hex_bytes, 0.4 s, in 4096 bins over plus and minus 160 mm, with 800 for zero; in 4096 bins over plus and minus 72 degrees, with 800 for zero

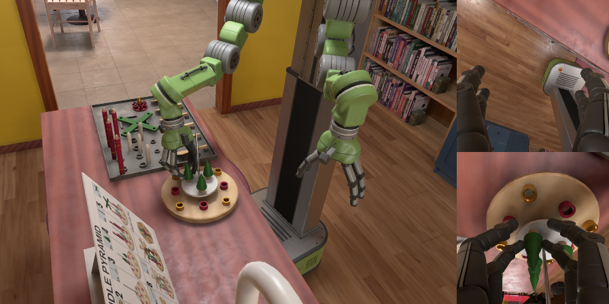R -100 796 936, 18 97 -18, 74 -2 67, 38, tips 18 -27 147, 18 27 146, -18 20 149, -18 -20 149. L 276 642 725, 0 100 -1, -76 0 64, 126, tips 18 74 147, 18 -74 147, -18 -74 147, -18 74 147. Base. Camera 879, 3 61 79, 100 -4 0

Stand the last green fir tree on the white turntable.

7F27EB7858077F17FEA9F8007DF8008008207FF8008908178007758198077FF804800800800000800800800800800800800800800800800800800800800
